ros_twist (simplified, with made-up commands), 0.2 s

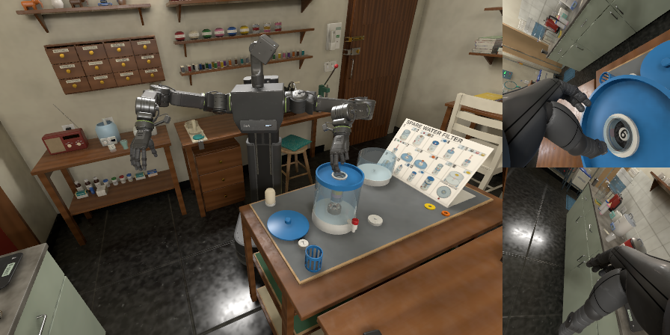R 610 -354 1134, 1 0 -100, 100 0 1, 81, tips 13 -10 103, 18 89 104, 3 90 105, -11 90 102, -24 88 86. L 504 355 1058, 11 25 -96, -90 44 1, 53, tips 12 -5 105, 20 -71 106, 5 -71 105, -9 -34 49, -19 -35 43. Base. Camera 1363 163 1570, -84 -15 -52, -13 99 -7

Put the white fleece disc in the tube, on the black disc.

right_twist: {linear: {x: 0.002, y: 0.000, z: -0.001}, angular: {x: 0.00, y: 0.00, z: 0.00}}
right_gripper: {position: 0.081}
right_thumb: {thumb_x: 0.000, thumb_y: 0.000, thumb_z: 0.000}
right_index: {index_x: 0.000, index_y: 0.000, index_z: 0.000}
right_middle: {middle_x: 0.000, middle_y: 0.000, middle_z: 0.000}
right_ring: {ring_x: 0.000, ring_y: 0.000, ring_z: 0.000}
right_little: {little_x: 0.000, little_y: 0.000, little_z: 0.000}
left_twist: {linear: {x: 0.188, y: -0.078, z: 0.030}, angular: {x: -0.13, y: 0.05, z: 0.62}}
left_gripper: {position: 0.059}
left_thumb: {thumb_x: 0.000, thumb_y: 0.000, thumb_z: 0.000}
left_index: {index_x: 0.000, index_y: 0.000, index_z: 0.000}
left_middle: {middle_x: 0.000, middle_y: 0.000, middle_z: 0.000}
left_ring: {ring_x: 0.000, ring_y: -0.002, ring_z: 0.005}
left_little: {little_x: 0.004, little_y: 0.008, little_z: 0.018}
cmd_vel: {linear: {x: 0.000, y: 0.000}, angular: {z: 0.00}}
